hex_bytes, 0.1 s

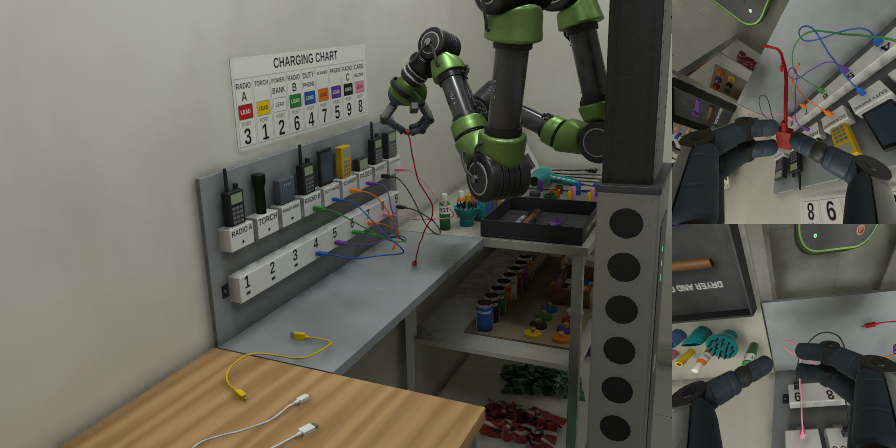R 388 427 1972, -20 97 11, -49 0 -87, 21, tips 0 -19 130, 12 19 130, -12 18 130. L 159 260 1700, 0 91 41, -100 1 0, 10, tips 0 14 129, 12 -14 130, -12 -13 131. Base. Camera 646, -2 27 96, 100 6 0

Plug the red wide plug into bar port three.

800800800800800800D528008008008008008008008008008F88978657EB81F7CCFFF8007F27F3800800800800800800800800800
